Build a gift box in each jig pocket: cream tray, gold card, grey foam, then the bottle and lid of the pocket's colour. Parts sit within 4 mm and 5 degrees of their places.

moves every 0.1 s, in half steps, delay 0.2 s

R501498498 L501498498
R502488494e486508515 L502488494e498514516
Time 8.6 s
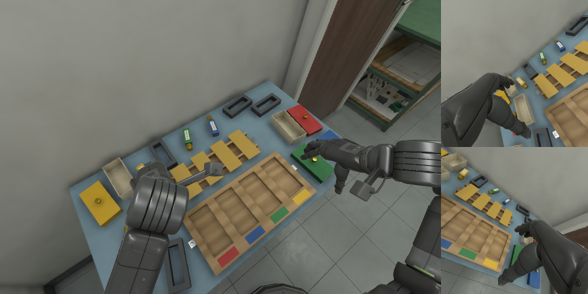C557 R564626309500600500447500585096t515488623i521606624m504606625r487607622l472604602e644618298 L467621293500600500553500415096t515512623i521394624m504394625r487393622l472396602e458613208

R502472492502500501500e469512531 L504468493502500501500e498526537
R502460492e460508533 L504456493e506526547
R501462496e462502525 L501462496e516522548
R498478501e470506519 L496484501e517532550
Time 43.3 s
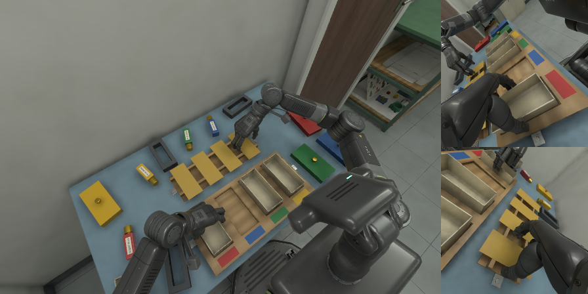C557 R524683370499600499420499440075t515502624i524591625m506592626r490540566l479539559e613656369 L489682286502600498420500440083t515502624i524404626m506404625r490460565l479461558e439649205

L492456492
L481442480500502500500
L461446460500504500500
L443462445502506501500
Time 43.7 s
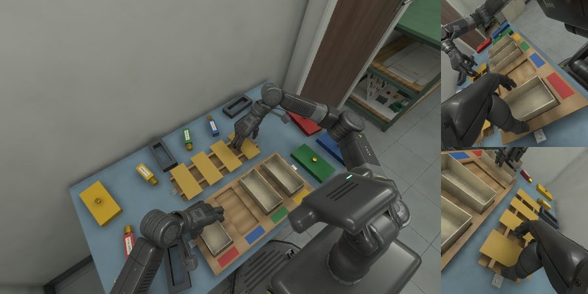C557 R524683370499600499420499440075t515502624i524591625m506592626r490540566l479539559e613656369 L488676285502600498420500441083t515502624i524404626m506404625r490460566l479461560e439648205

L432480431502508501500
L427494428499508502500
L427498428499508502500
L427498428499508502500
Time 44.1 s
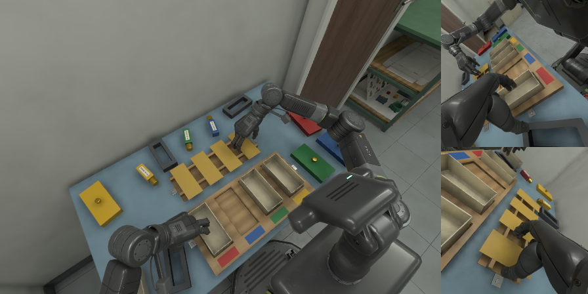C557 R524683370499600499420499440075t515502624i524591625m506592626r490540566l479539559e613656369 L475669273502600499417501444083t515502624i524404626m506404625r490460566l479461560e442647193

L425498427499508502500
L424500429499508502500
L425500427499508502500
L427500428499508502500
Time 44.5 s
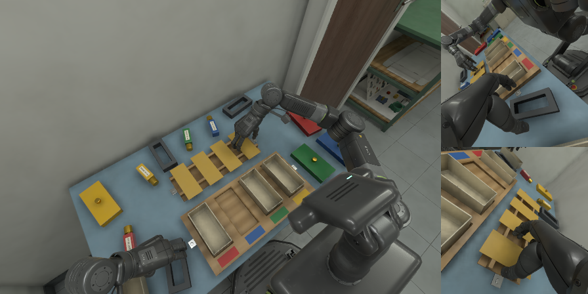C557 R524683370499600499420499440075t515502624i524591625m506592626r490540566l479539559e613656369 L459669257501600500414500449083t515502624i524404626m506404625r490460566l479461560e449647179

L429504433499508502500e512502480
L433512436499508502500e508504486
L449526451e508506488
L466538466499504502500
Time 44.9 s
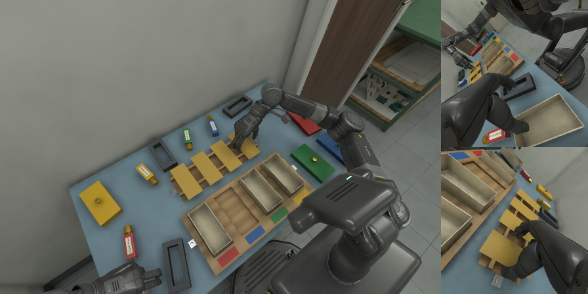C557 R524683370499600499420499440075t515502624i524591625m506592626r490540566l479539559e613656369 L443670242500600501411501454083t515502624i524404626m506404625r490460566l479461560e454646172

L483538481
L494526492
L501512498
hold
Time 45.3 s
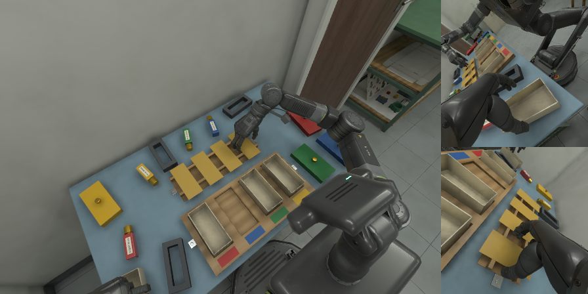C557 R524683370499600500420499440075t515502624i524591625m506592626r490540566l479539559e613656369 L436678235500600501410500456083t515502624i524404626m506404625r490460566l479461560e456647169

hold
L502498501
hold
L504504501
L506512502498500499500
L506518502
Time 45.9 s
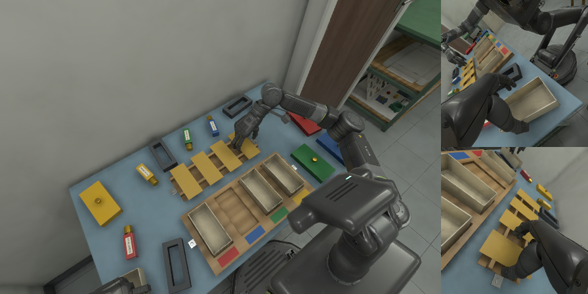C557 R524683370499600500420499440075t515502624i524591625m506592626r490540566l479539559e613656369 L436679235500600500410500456083t515502624i524404626m506404625r490460566l479461560e457647168

L504522501t500496500i500502500m500503500
L502518499t500494500i500508500m500505500
L502510499t500494500i500504500m500505500
L502504499t500494500i500504500m500505500
